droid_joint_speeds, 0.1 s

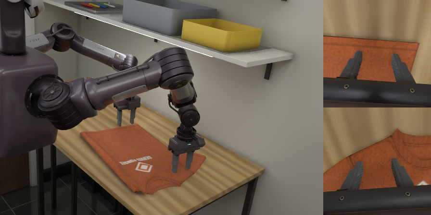R joints -55 141 30 95 -52 23 63, 516 -310 39, 0 0 -100, -98 22 0, 51. L joints 104 7 -127 61 -65 29 43, 607 99 39, 0 0 -100, 98 -22 0, 53. Torso joints 651. Base. Camera -406 -981 722, 70 61 -37, 68 -72 10

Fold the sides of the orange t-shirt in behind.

[-0.12, 0.00, -0.01, -0.03, 0.09, -0.08, 0.02, 0.54, -0.10, -0.04, -0.02, -0.04, 0.04, -0.05, 0.02, 0.55, 0.000, 0.000, 0.000, 0.00]
